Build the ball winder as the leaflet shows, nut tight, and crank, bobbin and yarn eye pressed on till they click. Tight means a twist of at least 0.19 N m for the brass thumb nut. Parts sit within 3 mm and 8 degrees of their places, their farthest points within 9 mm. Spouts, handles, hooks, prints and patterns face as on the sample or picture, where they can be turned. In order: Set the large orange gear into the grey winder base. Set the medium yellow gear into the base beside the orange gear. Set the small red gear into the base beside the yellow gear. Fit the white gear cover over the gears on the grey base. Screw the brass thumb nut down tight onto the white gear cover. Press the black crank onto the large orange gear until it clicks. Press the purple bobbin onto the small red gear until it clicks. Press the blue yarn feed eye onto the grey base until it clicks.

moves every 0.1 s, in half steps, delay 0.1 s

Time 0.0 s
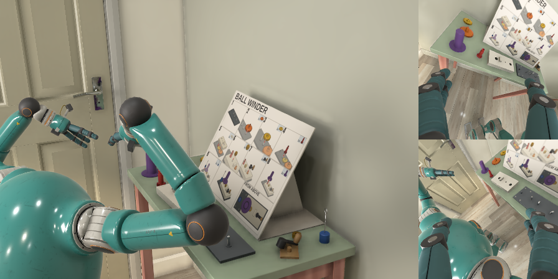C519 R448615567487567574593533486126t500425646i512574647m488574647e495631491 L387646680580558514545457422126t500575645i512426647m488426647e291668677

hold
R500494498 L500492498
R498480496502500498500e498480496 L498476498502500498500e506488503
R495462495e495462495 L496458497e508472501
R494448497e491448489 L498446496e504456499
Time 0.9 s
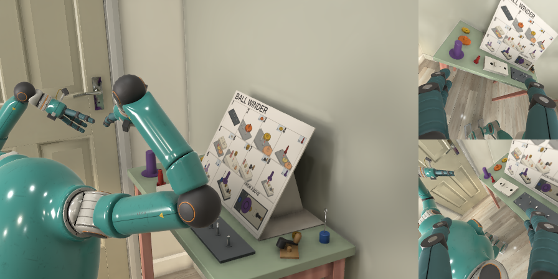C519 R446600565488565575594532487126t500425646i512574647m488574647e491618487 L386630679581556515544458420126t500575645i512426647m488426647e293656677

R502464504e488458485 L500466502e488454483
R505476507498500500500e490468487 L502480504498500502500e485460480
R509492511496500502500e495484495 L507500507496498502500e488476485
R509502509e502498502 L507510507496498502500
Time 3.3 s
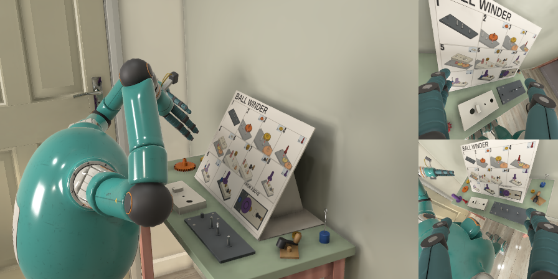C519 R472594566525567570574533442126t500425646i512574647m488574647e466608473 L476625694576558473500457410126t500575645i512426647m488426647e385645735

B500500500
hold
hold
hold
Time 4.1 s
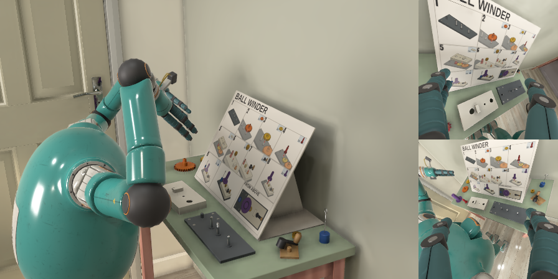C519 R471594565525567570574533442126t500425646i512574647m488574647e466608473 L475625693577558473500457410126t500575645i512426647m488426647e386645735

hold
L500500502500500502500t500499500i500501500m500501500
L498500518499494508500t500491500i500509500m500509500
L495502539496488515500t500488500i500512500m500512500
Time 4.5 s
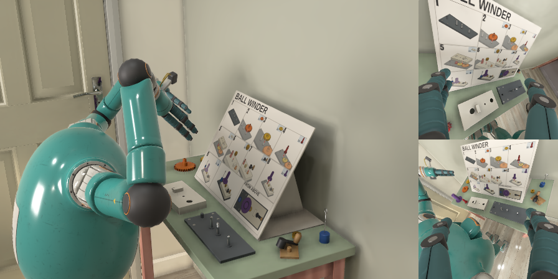C519 R471594565525567570574533442126t500425646i512574647m488574647e466608473 L475625695576560474503457410126t500572646i512429647m488429647e385643735

L493514555495482521500t500489500i500511500m500511500
L494530565495478525500t500492500i500511500m500511500
L494542565497476527500t500494500i500511500m500511500
L494548561498474529500t500494500i500511500m500511500
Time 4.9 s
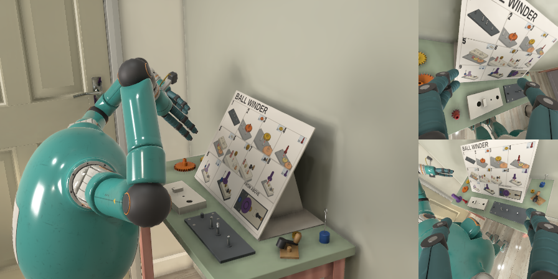C519 R471594565525567570574533442126t500425646i512574647m488574647e466608473 L474629707569570481521456413101t500560646i512442647m488442647e383641735

L495552557499472526500t500494500i500511500m500511500
L497556553499470524500t500493500i500511496m500511496
L497558551499470524500t500492499i500511491m500511491
L496560549501470524500t500492499i500513485m500513485
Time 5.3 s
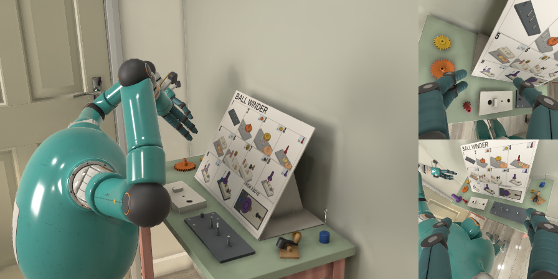C519 R471594565525567570574533442126t500425646i512574647m488574647e466608473 L472643720555583494550462422075t500551646i512459643m488459643e380636735

L496562547503470522500t500491497i500512488m500512488
L497566543505470520500t500491493i500511493m500511493
L497568541505468520500t500491489i500503497m500503497
L497568541507468519500t500488487i500504499m500504499
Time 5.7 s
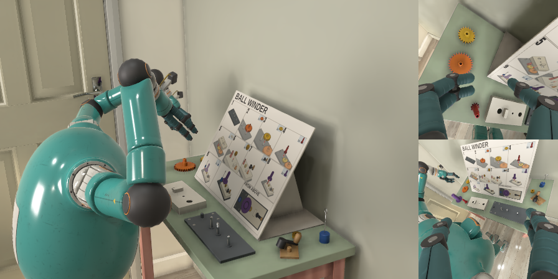C519 R471594565525567570574533442126t500425646i512574647m488574647e466608473 L471656729543590506569471433052t500541641i512472631m488472631e379634735

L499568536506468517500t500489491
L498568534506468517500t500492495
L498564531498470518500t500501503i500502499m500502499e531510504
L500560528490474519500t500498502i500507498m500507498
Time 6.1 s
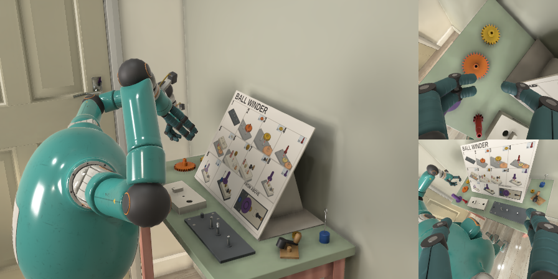C519 R471594565525567570574533442126t500425646i512574647m488574647e466608473 L470672738525595517587486454037t500529630i512475630m488475630e383631736

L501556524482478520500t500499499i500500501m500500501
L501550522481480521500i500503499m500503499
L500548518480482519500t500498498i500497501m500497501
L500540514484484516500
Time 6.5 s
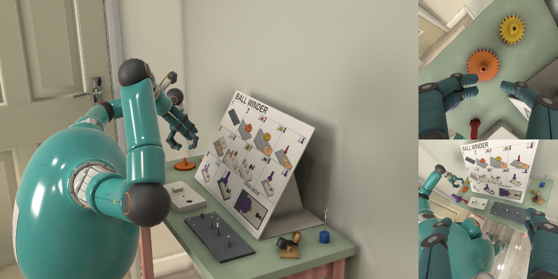C519 R471594565525567570574533442126t500425646i512574647m488574647e466608473 L470684743508599506595494469033t500528630i512477630m488477630e392638736

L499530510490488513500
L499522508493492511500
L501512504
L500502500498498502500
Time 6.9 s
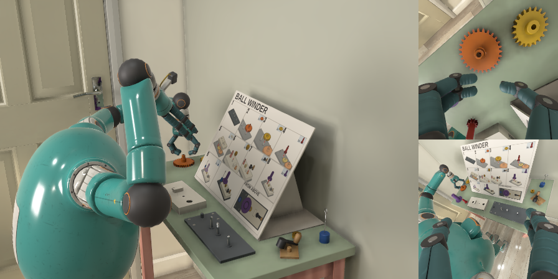C519 R471594565525567570574533442126t500425646i512574647m488574647e466608473 L470689744500600500597500476035t500527630i512475631m488475631e396642736

hold
L500500500
L500500502
L498492514502500498500
L496486531
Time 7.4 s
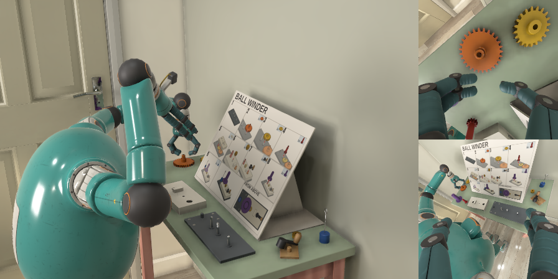C519 R471594565525567570574533442126t500425646i512574647m488574647e466608473 L470689744500600500597500476035t500527630i512475631m488475631e396641736

L494496543502500498500
L494512547
L495520539500500500500
L497520525
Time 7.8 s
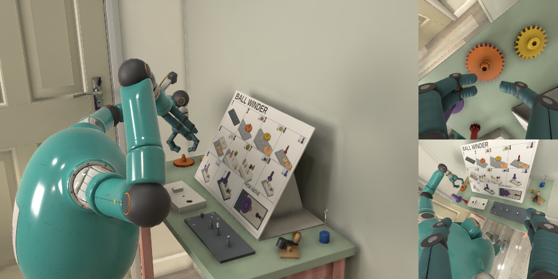C519 R471594565525567570574533442126t500425646i512574647m488574647e466608473 L468689754501600501597499476035t500527630i512475631m488475631e396641736

hold
L498504502500500500500
hold
hold
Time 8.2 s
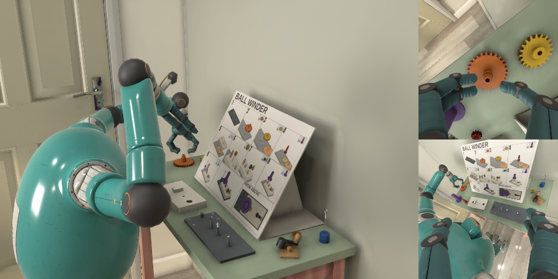C519 R471594565525567570574533442126t500425646i512574647m488574647e466608473 L468691756501600500597499476035t500527630i512475631m488475631e396641736

L500516500498500502500
L500534500
L502538500
L500532502t500495500i500504500m500504500
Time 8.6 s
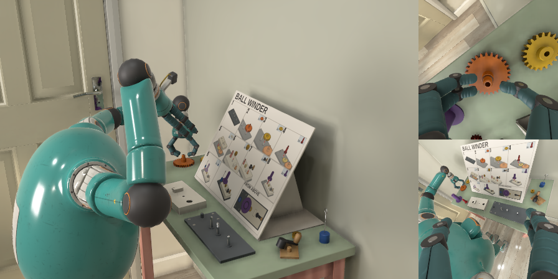C519 R471594565525567570574533442126t500425646i512574647m488574647e466608473 L468697756500600500597500476035t500527630i512475631m488475631e396644736

L500524500t500494500i500505500m500505500
L500518498i500505500m500505500
L500510500t500497500i500505500m500505500
Lt500498500i500505500m500505500
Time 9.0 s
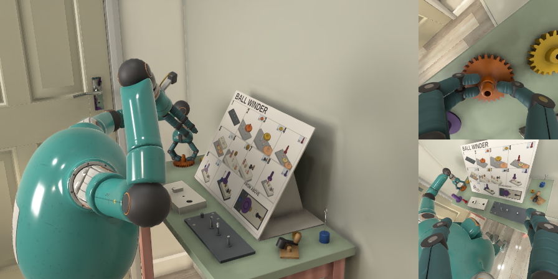C519 R471594565525567570574533442126t500425646i512574647m488574647e466608473 L468701756500600500597500476023t500521630i512480631m488480631e396645735

L500502500t500498500i500505500m500505500
Lt500497500i500505500m500505500
Lt500496500i500505500m500505500
Lt500501500i500505500m500502500
Lt500497497i500503498m500503498
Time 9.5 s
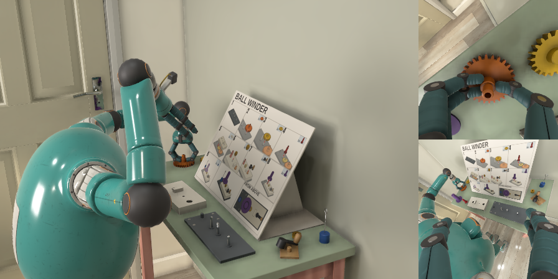C519 R471594565525567570574533442126t500425646i512574647m488574647e466608473 L468701756500600500597500476016t500519630i512486631m488486631e396645735

Lt500491495i500506496m500507496
L500498500t500490495
L500486500t500492496m500506497
L502472498t500491495i500508496m500508496
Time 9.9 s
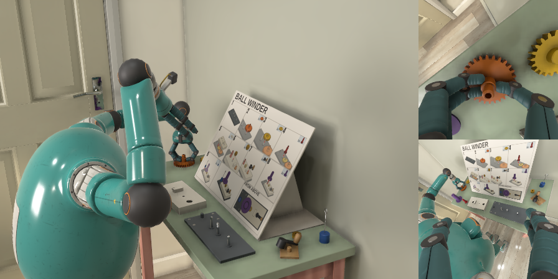C519 R471594565525567570574533442126t500425646i512574647m488574647e466608473 L468701756500600500597500476015t500518629i512487631m488486630e396645735

L502452488t500491496
L505436475m500509496
L510426454500498500500
L516426435t500490496i500509495m500509495e510466501
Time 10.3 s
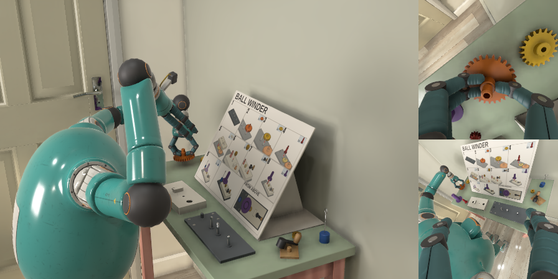C519 R471594565525567570574533442126t500425646i512574647m488574647e466608473 L469691753500600500597500476014t500518629i512486631m488486631e396641736

L520434421500498500500t500489495i500510494m500510494e514458500
L521442413t500488494i500511494m500512494e518460500
L522456406498498500500e526468499
L524460404498498500500e530470498
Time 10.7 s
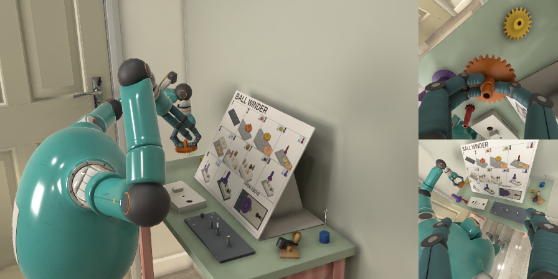C519 R471594565525567570574533442126t500425646i512574647m488574647e466608473 L473676734500600500597500477014t500517629i512486631m488486631e401632736

L523466400498498500500m500512493e538476495
L523472398e543480492
L523474398498498500500e549478490
L525480398e559484486
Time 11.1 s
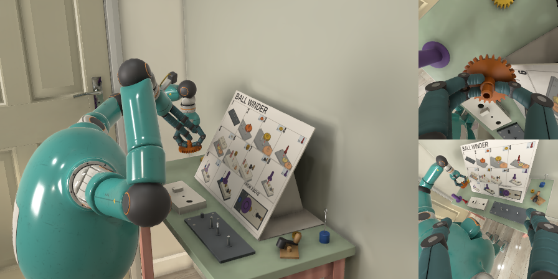C519 R471593565526567570575533442126t500425646i512574647m488574647e466608473 L478669716500600500598500479014t500517629i512486631m488486631e407628735

L525484398498498500500e562488484
L525486396e566488479
L525490396e569484475
L525490396498498500500e573482468
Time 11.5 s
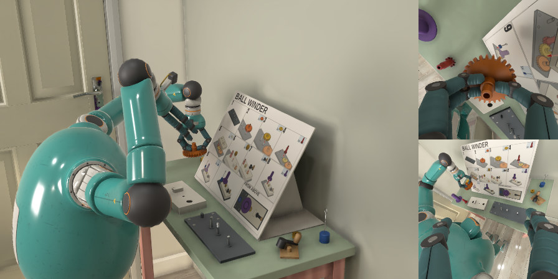C519 R471594565525567570574533442126t500425646i512574647m488574647e466608473 L483666693500600500598500480014t500517629i512486631m488486631e421624731

L525492396e576492462
L525496396e575488456
L525500396500498500500e572482452
L525502396e574486446
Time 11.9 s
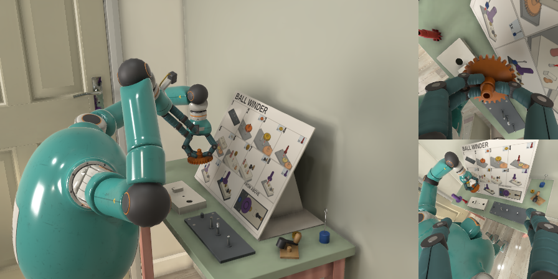C519 R471594565525567570574533442126t500425646i512574647m488574647e466608473 L489664668499600500598501481014t500517629i512486631m488486631e441620720

L525504396498498500500
L525506396
L525508398500498498500
L525510398500498498500
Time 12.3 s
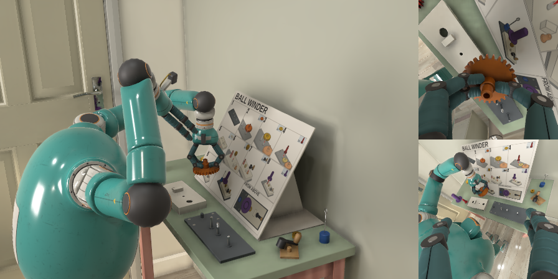C519 R471594565525567570574533442126t500425646i512574647m488574647e466608473 L494665645499600499598501482014t500517629i512486631m488486631e457620706

L525514396
L525516398498498500500
L523520398
L523524398t500489495i500512493m500512492
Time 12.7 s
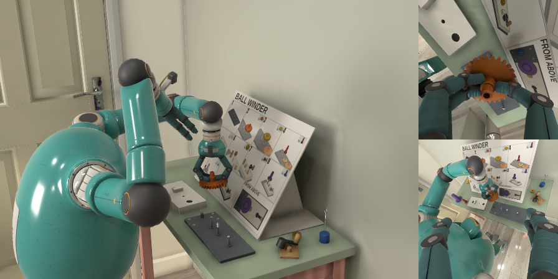C519 R471594565525567570574533442126t500425646i512574647m488574647e466608473 L499668623499600499599501484014t500517629i512486631m488486631e468621688

L523528400500498498500
L524532402
L524538404
L522542406498498500500
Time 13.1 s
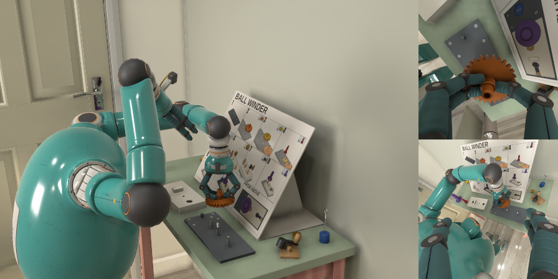C519 R471594565525567570574533442126t500425646i512574647m488574647e466608473 L504675601499600499599500485014t500518629i512486631m488486631e475624667

L520544419
L516542433500498498500
L512536452
L508526469
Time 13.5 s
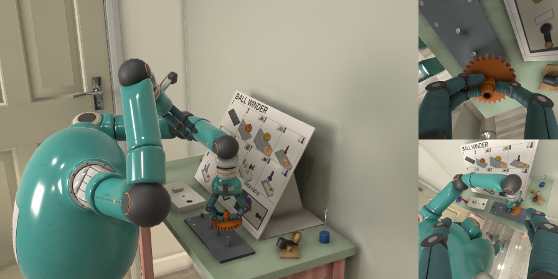C519 R471594565525567570574533442126t500425646i512574647m488574647e466608473 L508684585499600499599501486014t500518629i512486631m488486631e476628651

L504514483
hold
hold
hold
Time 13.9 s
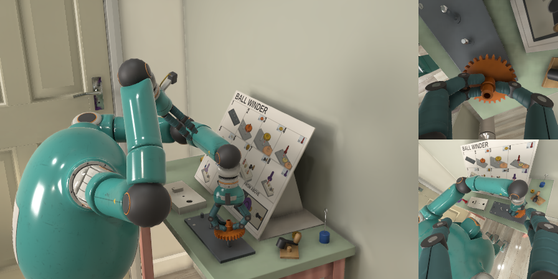C519 R471594565525567570574533442126t500425646i512574647m488574647e466608473 L509687582500600499599500486014t500518629i512486631m488486631e476629649

L498502500
L498506500499500504500
L498508500497500506500
L498508500497500508500
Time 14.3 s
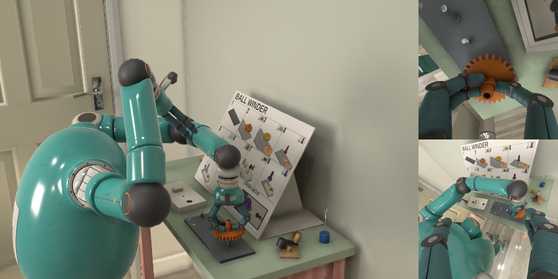C519 R471594565525567570574533442126t500425646i512574647m488574647e466608473 L509688582498600498599502486014t500518629i512486631m488486631e476630649

L498510500
L500510500
L500510500
L500512502
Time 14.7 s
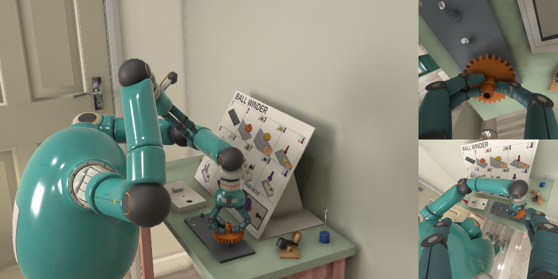C519 R471594565525567570574533442126t500425646i512574647m488574647e466608473 L508689582495600497599505486014t500518629i512486631m488486631e476631649

L500512502
L500512502
L500512502
L500512502
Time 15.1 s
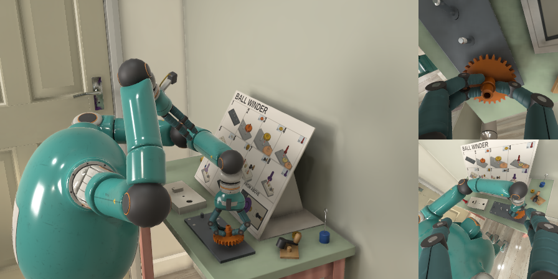C519 R471594565525567570574533442126t500425646i512574647m488574647e466608473 L508692581495600497599505486014t500518629i512486631m488486631e476632649

L502512502
L502512502
L500512502
L500512502
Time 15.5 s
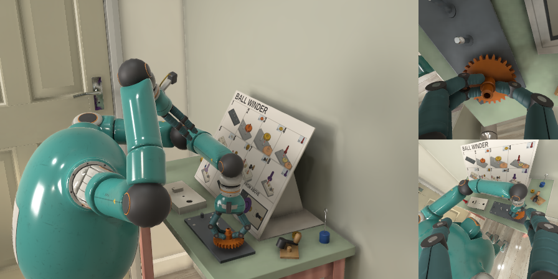C519 R471594565525567570574533442126t500425646i512574647m488574647e466608473 L508695581495600497599505486014t500518629i512487631m488486631e475634649

L500512502
L501512504
L501512504
L502512502
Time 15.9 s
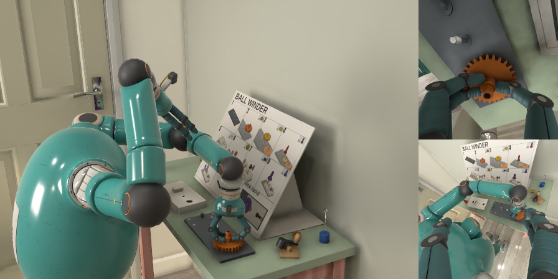C519 R471594565525567570574533442126t500425646i512574647m488574647e466608473 L508697581495600497599505486014t500518629i512487631m488486631e475635649

L502510502
hold
hold
L502500502
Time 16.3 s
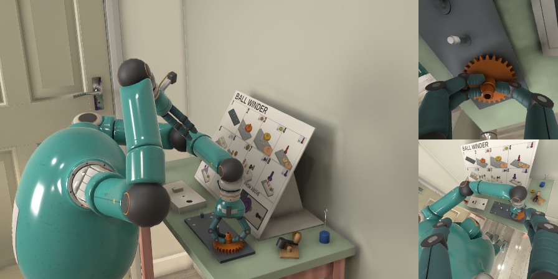C519 R471594565525567570574533442126t500425646i512574647m488574647e466608473 L508698581495600497599505486014t500518629i512487630m488486631e475636649

hold
hold
hold
hold
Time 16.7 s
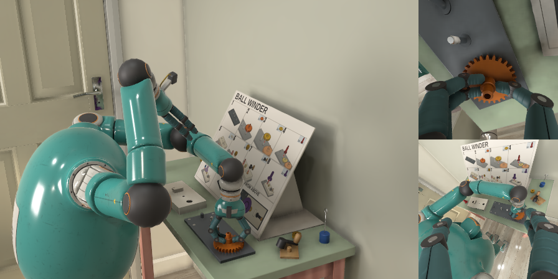C519 R471594565525567570574533442126t500425646i512574647m488574647e466608473 L508698581495600497599505486014t500518629i512487631m488486631e475635649

hold
L500500502t500494498i500507496m500507496
Lt500499500i500501500m500501500
Lt500501500i500499500m500499500
L500498502t500503500i500497500m500497500
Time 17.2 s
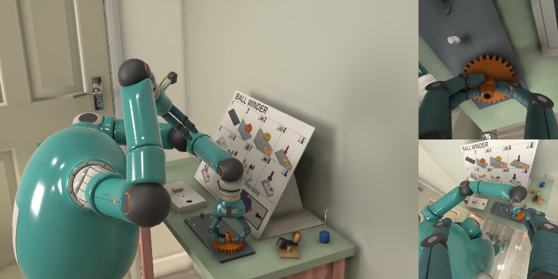C519 R471594565525567570574533442126t500425646i512574647m488574647e466608473 L508697581495600497599505486016t500519630i512486631m488485631e475635649

Lt500504500i500496500m500496500
L500496500t500507500i500491500m500492500
L500480500t500505500i500492500m500492500
L500460500t500500499i500497500m500497500
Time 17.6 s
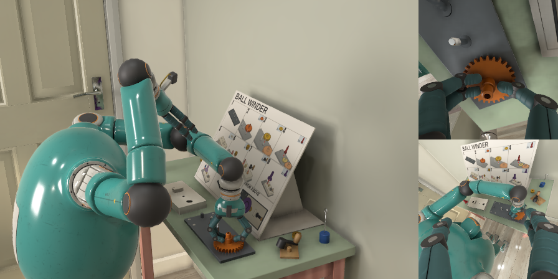C519 R471594565525567570574533442126t500425646i512574647m488574647e466608473 L508696582495600497599505486029t500525630i512479631m488478631e475634649

L500438498t500502500i500496500m500496500
L499424504
L488422530503500492500
L475432560504502481500m500499499
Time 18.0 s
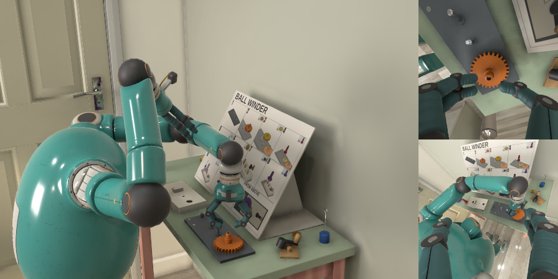C519 R471594565525566570574533442126t500425646i512574647m488574647e466608473 L508681584498600498599502486034t500526630i512475631m488475631e476626653

L468450583505502479500
L466464595504502481500
L467476599504500483500
L467484601504500485500
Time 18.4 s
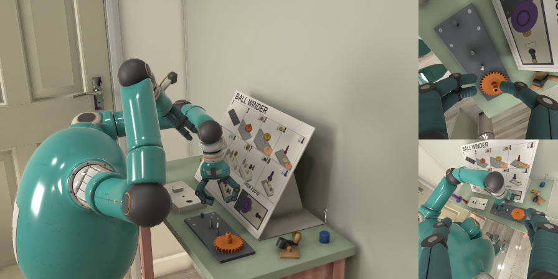C519 R471594565525567570574533442126t500425646i512574647m488574647e466608473 L501672604513599501598487485035t500527630i512475631m488475630e473619675

L467490601504502485500
L465492601504502487500
L467492603505502489500
L469494603505502489500
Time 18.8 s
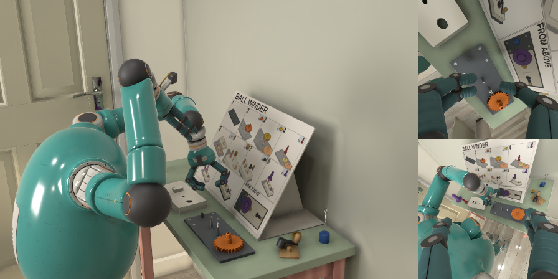C519 R471594565525566570575533442126t500425646i512574647m488574647e466608473 L495670623523597503596478484035t500527630i512475631m488475630e466618692

L471498603505502489500
L471500605503502492500
L471500605503500494500
L473500604503500496500
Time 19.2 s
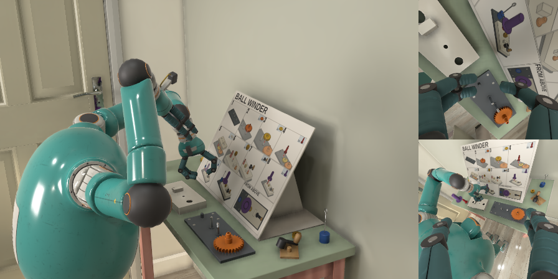C519 R471594565525566570575533442126t500425646i512574647m488574647e466608473 L488669649531595505594470482035t500527630i512475631m488475630e446618717

L475502604501502496500
L475504606
L477506606
L477506606502502500500
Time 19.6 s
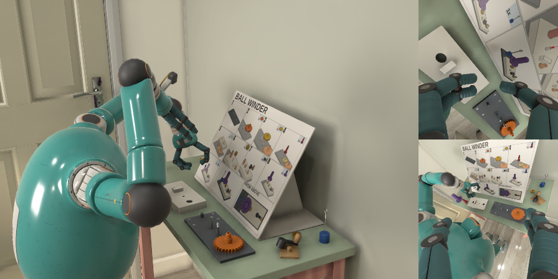C519 R471594565525566570575533442126t500425646i512574647m488574647e466608473 L483670669533594505593469481035t500527630i512475631m488475630e427617728

L480508608
L482508607500502502500
L486510607501502504500
L488512606501500506500
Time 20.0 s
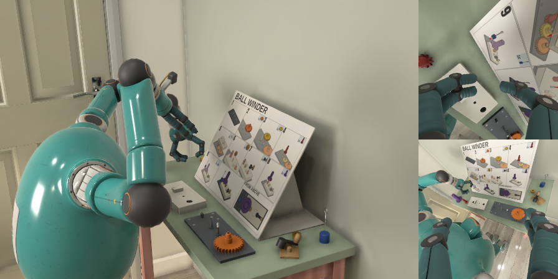C519 R471594565525566570575533442126t500425646i512574647m488574647e466608473 L479672692532595505593469479035t500527630i512475631m488475630e403614734

L488514606501500508500
L490514606501502508500
L496516605499502508500
L500520605499502510500
